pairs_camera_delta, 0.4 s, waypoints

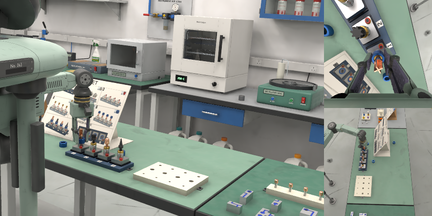R -327 121 1692, -7 97 22, -87 5 -49, 30. Base. Camera 584, 7 -97 -22

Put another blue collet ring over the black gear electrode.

rotation rx=+0.0 ry=+0.5 rz=+0.1 grip=+16 | base forward=+0 left=+0 turn_left=+0.0
